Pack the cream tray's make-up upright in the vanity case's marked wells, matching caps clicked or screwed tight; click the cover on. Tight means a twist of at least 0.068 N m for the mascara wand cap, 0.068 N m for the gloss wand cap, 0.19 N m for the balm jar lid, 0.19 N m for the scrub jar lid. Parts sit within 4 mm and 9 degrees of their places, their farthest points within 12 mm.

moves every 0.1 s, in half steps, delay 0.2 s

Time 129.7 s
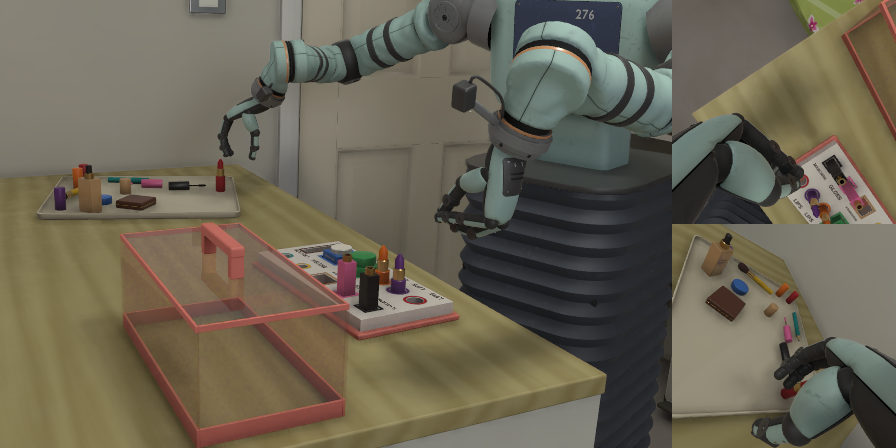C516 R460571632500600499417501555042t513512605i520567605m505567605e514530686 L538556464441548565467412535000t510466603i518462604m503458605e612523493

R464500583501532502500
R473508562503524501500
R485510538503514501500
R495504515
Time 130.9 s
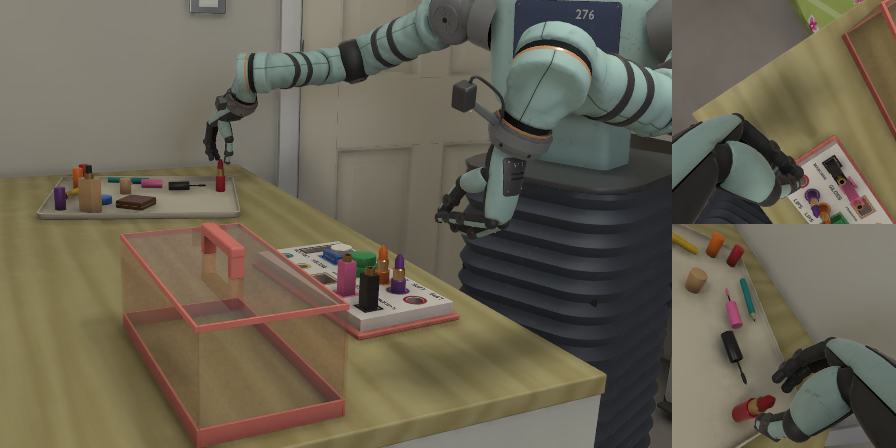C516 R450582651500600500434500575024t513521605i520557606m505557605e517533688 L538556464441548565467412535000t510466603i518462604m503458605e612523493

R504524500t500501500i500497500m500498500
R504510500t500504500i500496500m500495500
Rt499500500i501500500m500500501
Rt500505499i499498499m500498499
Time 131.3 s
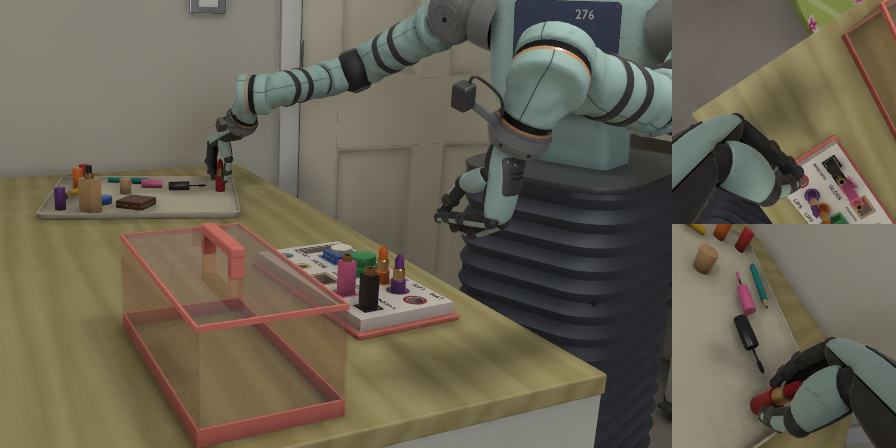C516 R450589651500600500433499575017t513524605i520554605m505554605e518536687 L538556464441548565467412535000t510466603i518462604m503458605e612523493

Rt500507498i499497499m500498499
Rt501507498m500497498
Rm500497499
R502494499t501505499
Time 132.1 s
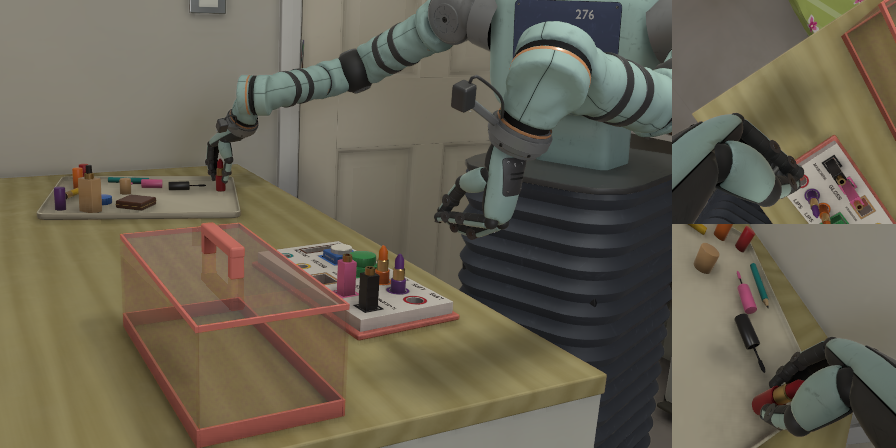C516 R450589651499600500433499575015t513526604i520553605m505553605e518536687 L538556464441548565467412535000t510466603i518462604m503458605e612523493

R504474494500498500500
R511452483500494500500
R527458453500484500500
R543474423500472500500
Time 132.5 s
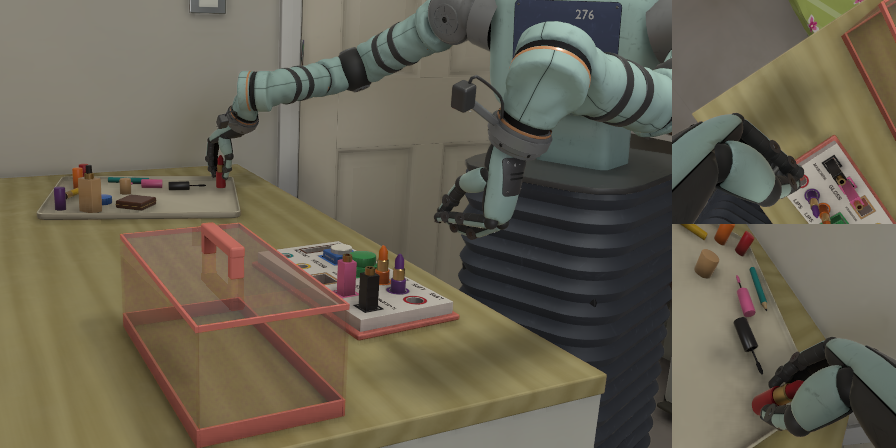C516 R451584649499600500432499573014t513526604i520552605m505553605e518534688 L538556464441548565467412535000t510466603i519462604m503458605e612523493

R549482410500466500500
R549486406500466500500
R549486406499466498500
R551486405499464498500
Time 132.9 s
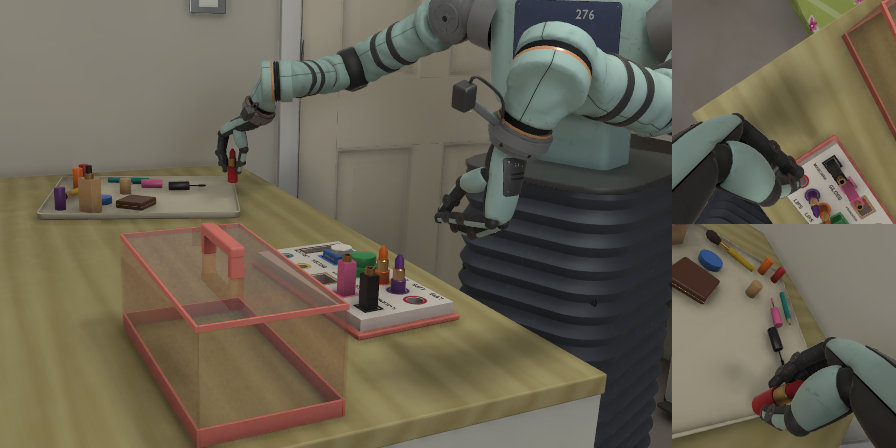C516 R460580631499600501417499556014t513526604i520552605m505553605e515536684 L538556464441548565467412535000t510466603i519462604m503458605e612523493

R551486405500464500500
R551486405500466500500
R551486405499466498500
R551486405497464499500
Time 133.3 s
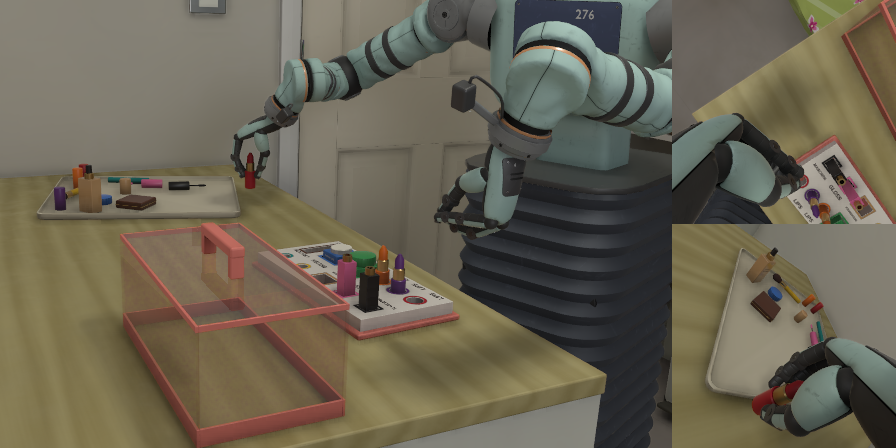C516 R471578610499600501405498532014t513526604i520552605m505553605e511540675 L538556464441548565467412535000t510466603i519461604m503458605e612523493

R549486406497464499500
R549486406499464498500
R551488405500466500500
R552486407500466500500
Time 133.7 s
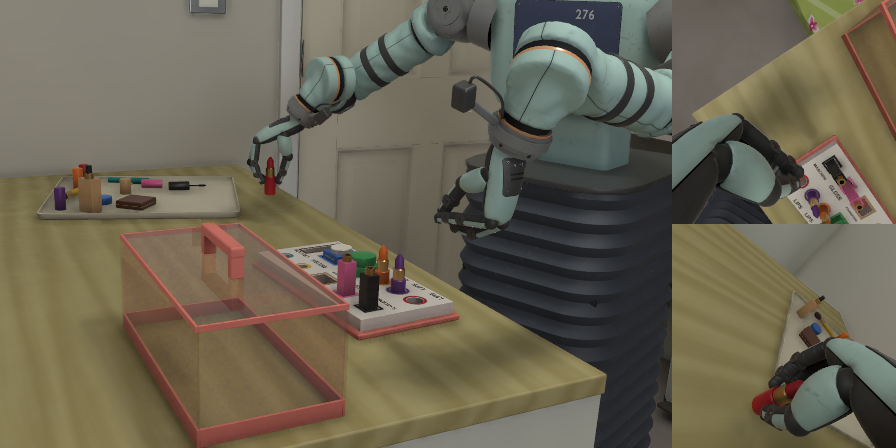C516 R482575589499600501400499505014t513526604i520552605m505553605e507546662 L538556464441548565467412535000t510466603i519461604m503458605e612523493

R550486408499464498500
R550486408497464499500 Li500499500
R550486408498466501500
R550486408500466500500
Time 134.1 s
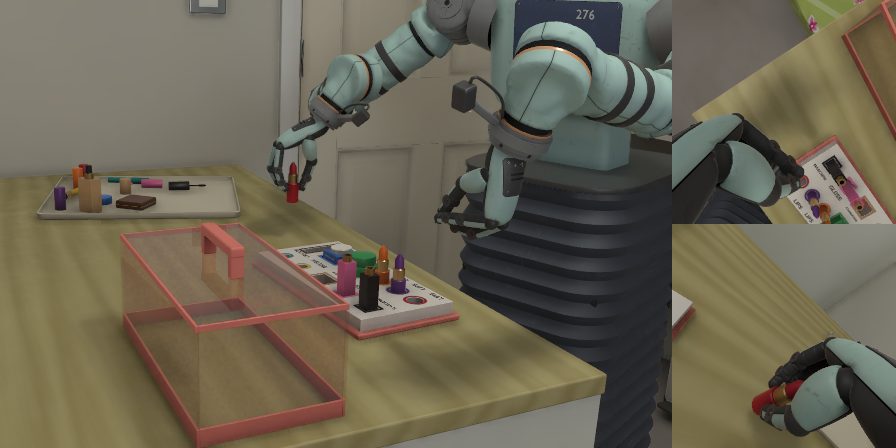C516 R493573569499600501402499478014t513526604i520552605m505553605e505550645 L538556463441548565467412535000t510466603i519461604m503458605e612523493

R549486406499466498500
R549486406497466499500t502506498i499497499
R550486408497464499500
R550486408500464500500
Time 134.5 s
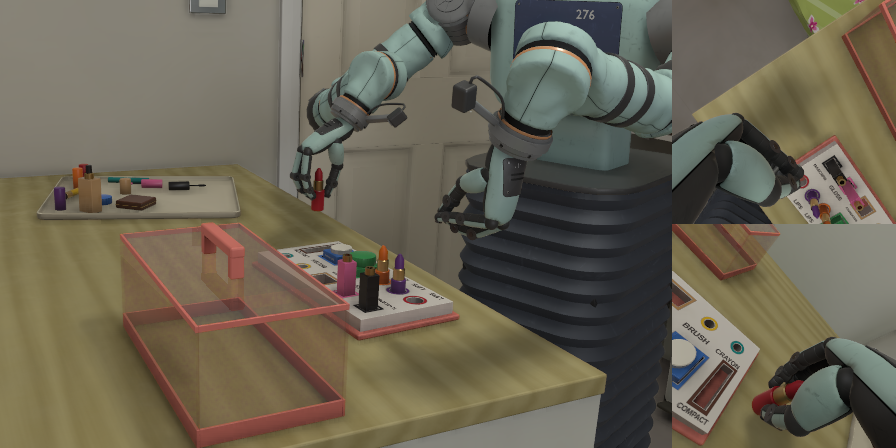C516 R504571548499600501411499454014t513526604i520552605m505553605e506551627 L538556463441548565467412535000t510466603i518462604m503458605e612523493

R548486408500466500500
R548486408497466499500e504474428
R548486408497466499500
R548486408497464499500
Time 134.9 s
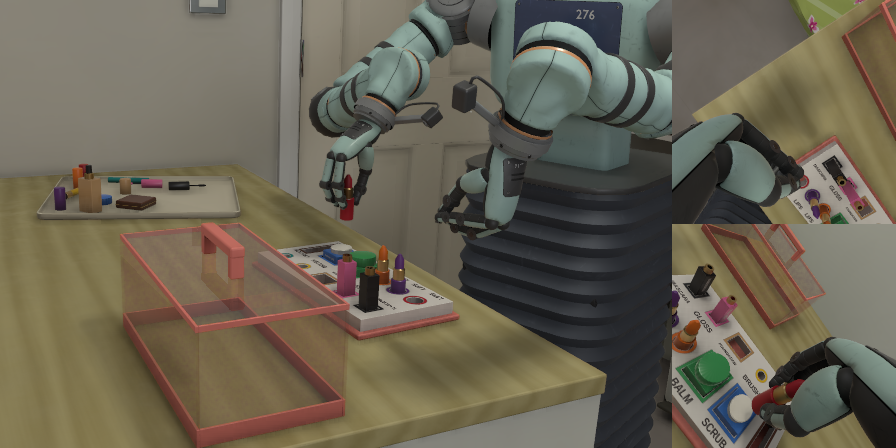C516 R515568527498600501426500432014t514526604i520553605m505553605e507546610 L538556463441548565467412535000t510466603i518462604m503458605e612523493

R548486408497464499500t500505499m500498500
R548488408497466499500
R547496411497466499500
R544510416497468499500
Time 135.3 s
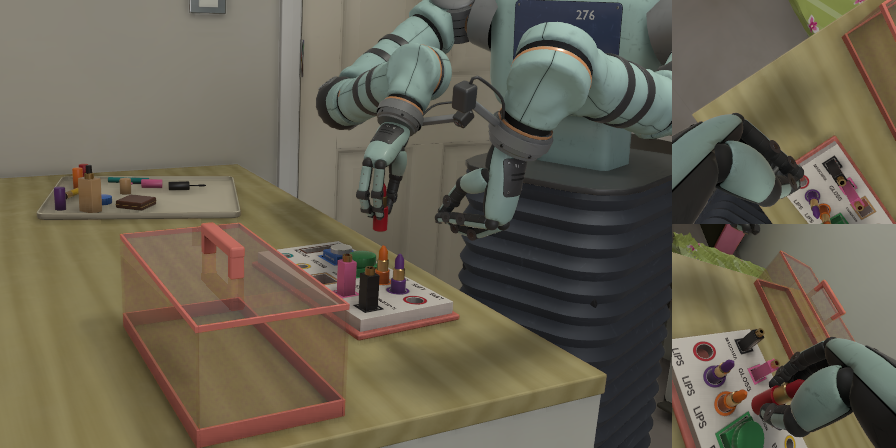C516 R526566506499600501447500415015t514526604i520553605m505553605e512540594 L538556463441548565467412535000t510466603i518462604m503458605e612523493

R534536433497474499500
R523560454497482499500
R511562479
R500552496497498499500
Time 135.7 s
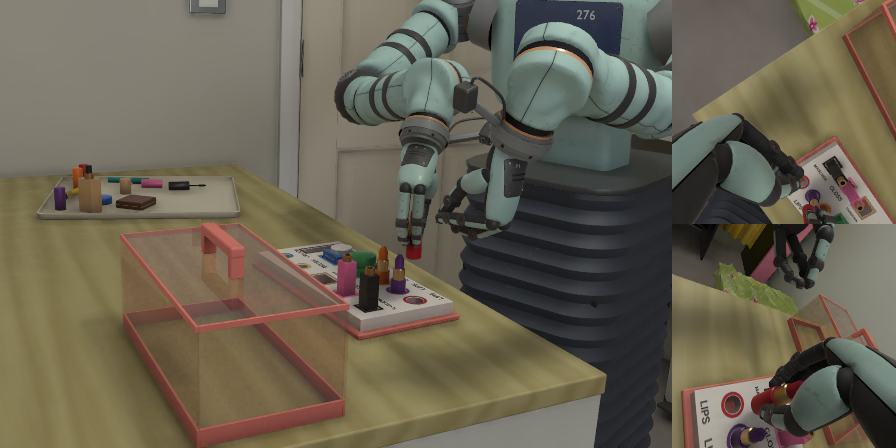C516 R534574491499600501465500406015t513526604i520553605m506553605e520538584 L538556463441548565467412535000t510466603i518462604m503458605e612523493

R499530503 Li500498500
R500510504500500500500
hold
hold
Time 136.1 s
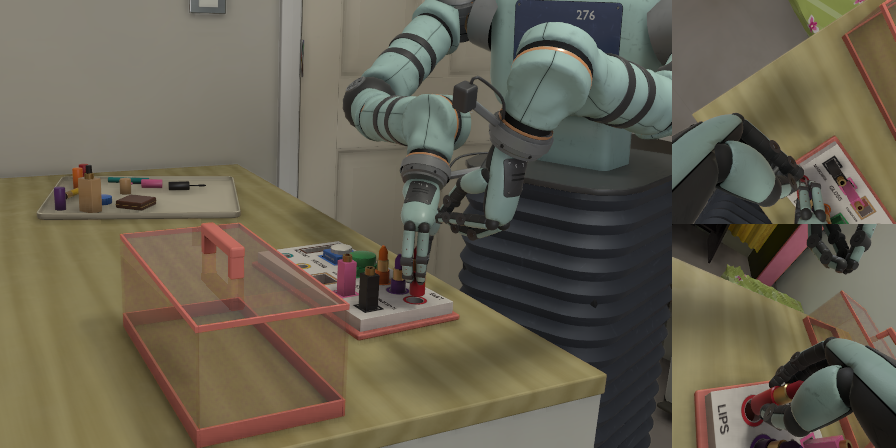C516 R534582490499600500466500406015t513526604i520553605m506553605e522541584 L538556463441548565467412535000t510466603i518462604m503458605e612523493

hold
hold
R500496504
R498496505
Rt499505499m500498499
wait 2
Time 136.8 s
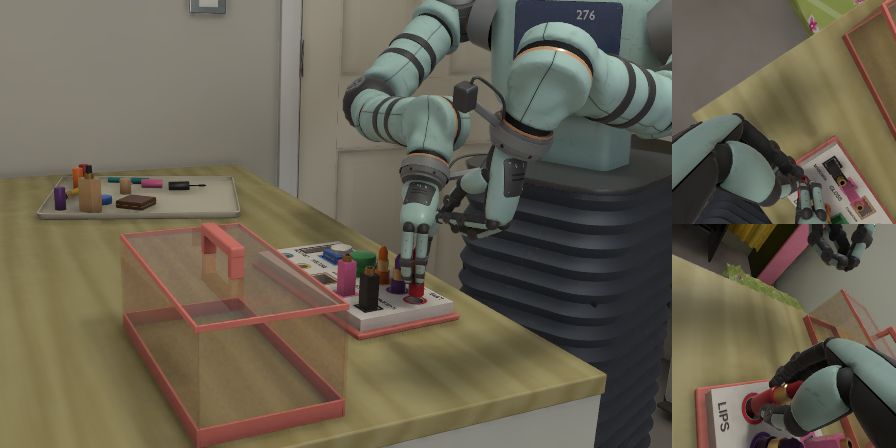C516 R534582490499600500466500406015t513526604i520553605m506553605e522541584 L538556463441548565467412535000t510466603i518462604m503458605e612523493

R501500504496500501500
R504502505495500504500
R504506505
R501510504 Li501498500
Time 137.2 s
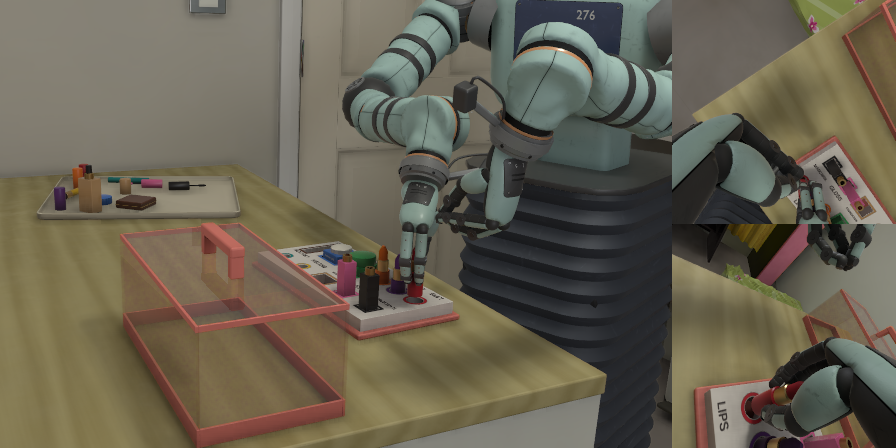C516 R534583490498600499466498406015t512526604i520553605m506553605e521541585 L538556463441548565467412535000t510466603i518462604m503458605e612523493

R501514502
R501516504
R500514504498500501500t501504499m500497499
R499514503
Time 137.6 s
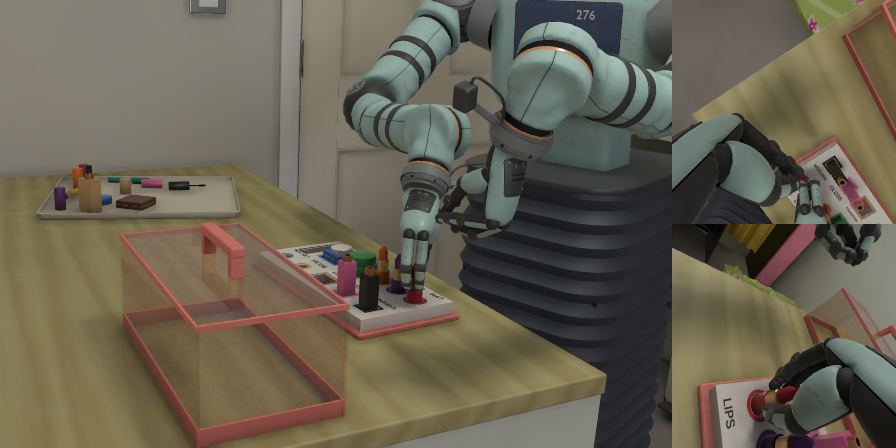C516 R534585490497600498466497406011t512528604i520551604m506552605e522543585 L538556463441548565467412535000t510466603i518462604m503458605e612523493

hold
R501498502
hold
hold
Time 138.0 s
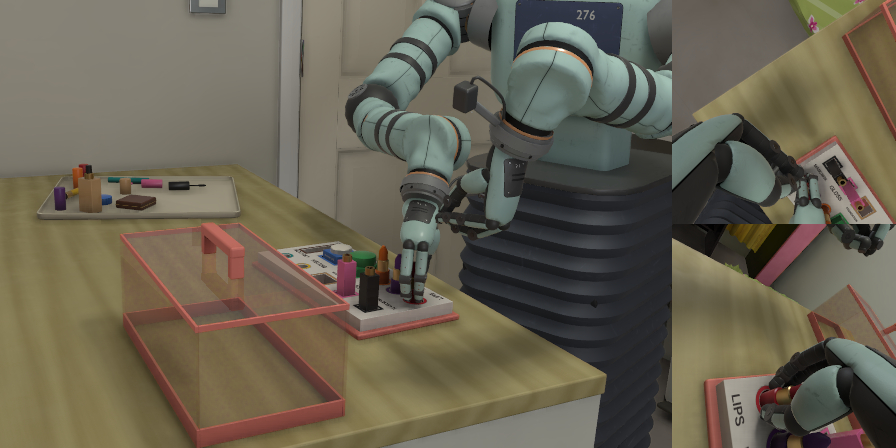C516 R534588490497600498466497406014t513526604i520552605m506553605e523544586 L538556463441548565467412535000t510466603i519462604m503458605e612523493

hold
Rt500505499i500499500m500497499
R499494503t500502500m500499500
Rt500499500i500501500m500501500
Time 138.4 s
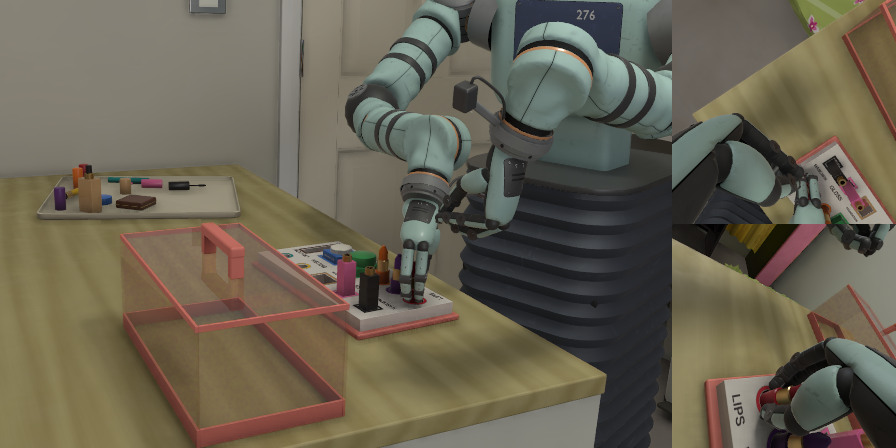C516 R534588491497600497466497406014t513526604i520552605m506553605e523544586 L538556463441548565467412535000t510466603i519462604m503458605e612523493

R501494504t500499500m500501500
R501494504t500498500i500502500m500502500
R501490502t500498500i500503500m500503500
R501472502t500496500i500505500m500505500e491484495
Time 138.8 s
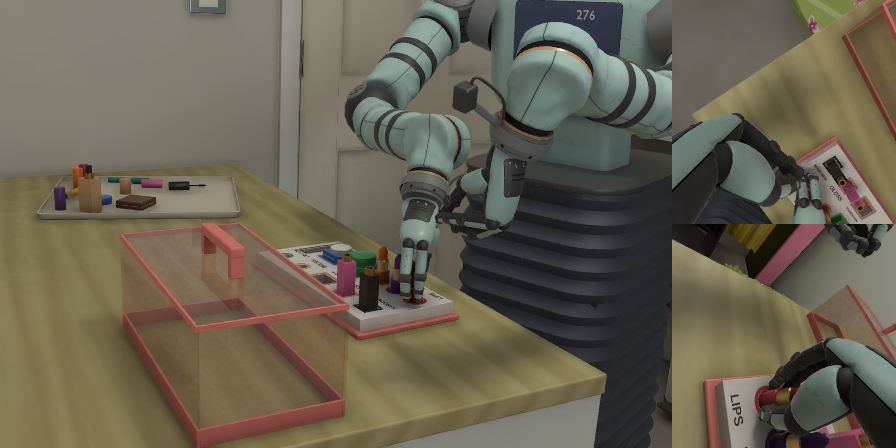C516 R534587491497600497466496406017t513524605i520553605m506555606e522543586 L538556463441548565467412535000t510466603i519462604m503458605e612523493

R501452504t500496500
R501442504i500503501
R501444502i500502501
R501464502m500500499
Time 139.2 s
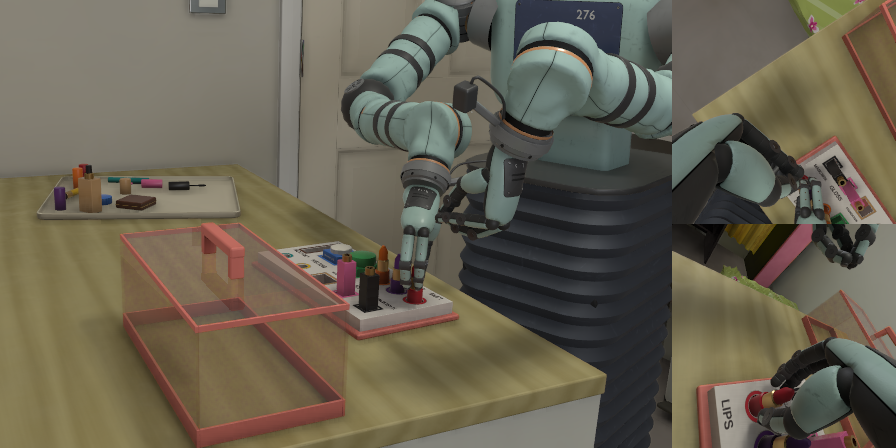C516 R534581491497600497466496406025t513521605i520557605m506560606e520540585 L538556463441548565467412535000t510466603i519462604m503458605e612523493

Ri500501500
hold
hold
hold
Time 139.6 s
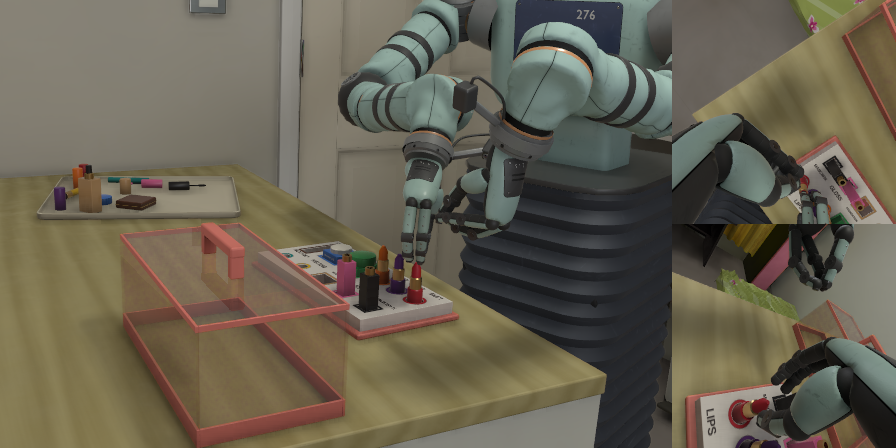C516 R534575491497600497466497406027t513520605i520559606m506560605e520539585 L538556463441548565467412535000t510466603i519461604m503458605e612523493

Rt500496501i500504501m499496499 Li500498500
Rt500488502i498514502m499486489
Rt500478500i497523500m499477473
Rt500475498i496524497m500482465
Rt500481497i495516496m501491473
Ri495508498m501500485
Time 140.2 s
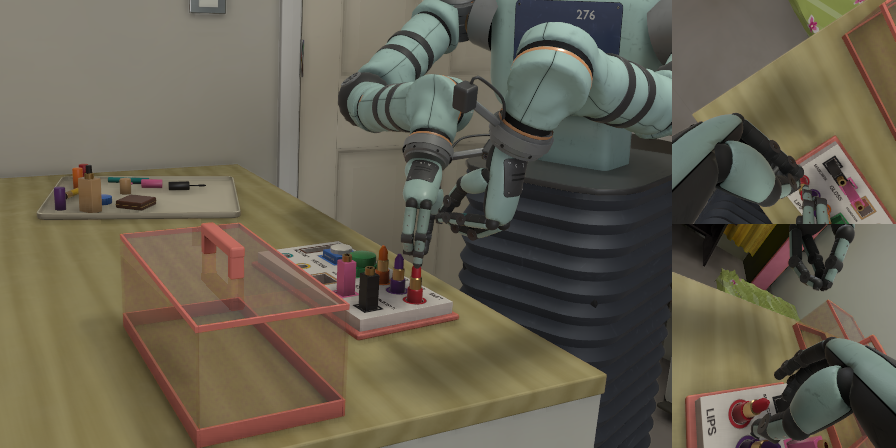C516 R534575491497600497466497406042t513504606i518577607m504540586e520539584 L538556463441548565467412535000t510466603i518461604m503458605e612523493

Rm500500493
Rm500500496
R498494505t500506501i500497501
R489482517498506501500t500512501i500493501
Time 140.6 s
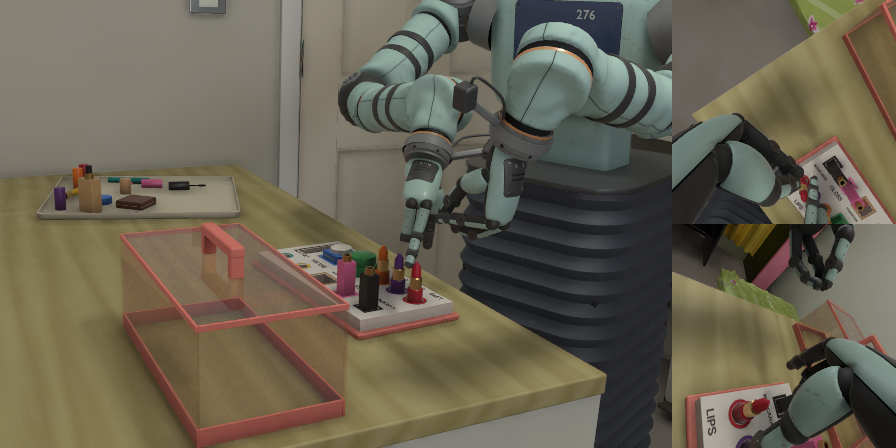C516 R534575491497600497466497406060t513490603i513588604m505537564e520539584 L538556463441548565467412535000t510466603i518461604m503458605e612523493

R479474534496514501500t500515501i500489501
R464482557494524500500t500512500i500490500
R454494574492532501500t500511500
R448500582490534502500t500505500i500493499
